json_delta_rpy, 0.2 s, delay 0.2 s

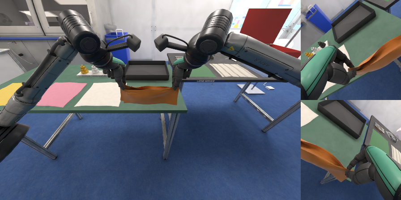R 530 -99 172, 0 6 -100, 100 1 0, 0, tips 16 39 124, 16 54 124, 6 45 63, -10 43 56, -22 41 51. L 529 110 172, 1 -6 -100, -100 2 -1, 0, tips 16 -40 123, 16 -55 124, 6 -45 63, -10 -43 56, -22 -42 51. Base. Head 0 28. Camera 186 0 395, 76 0 -65, 0 -100 0

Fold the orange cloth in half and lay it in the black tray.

{"right": {"position": {"x": 0.4, "y": -0.1, "z": -0.2}}, "left": {"position": {"x": 0.4, "y": -0.1, "z": -0.2}}, "base": {"forward": 0.5, "left": 0.0, "turn_left": 0.0}}
